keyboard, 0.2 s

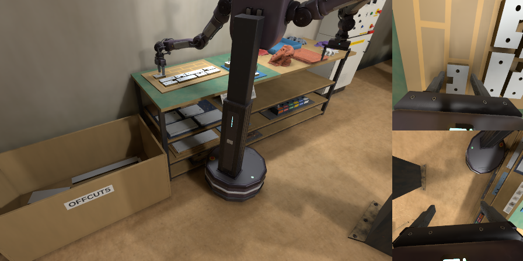R 845 497 1363, 0 100 0, -82 0 57, 110. L -290 743 1771, 0 100 0, 55 0 -83, 63. Base. Camera 1635, 0 61 79, 100 0 0

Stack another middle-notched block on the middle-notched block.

L> f11
